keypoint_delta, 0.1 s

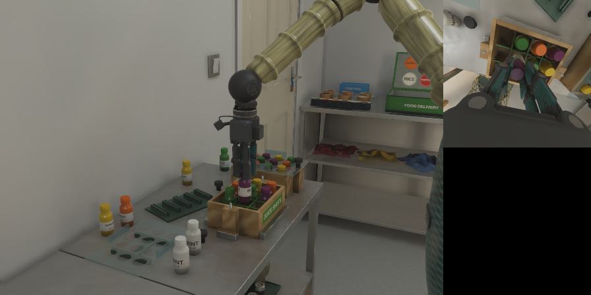R 59 419 1122, 0 100 0, 46 0 89, 23. Base. Camera 1399, 0 30 95, 100 1 0

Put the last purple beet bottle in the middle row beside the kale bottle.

R500536500502501505498500497 B500500500
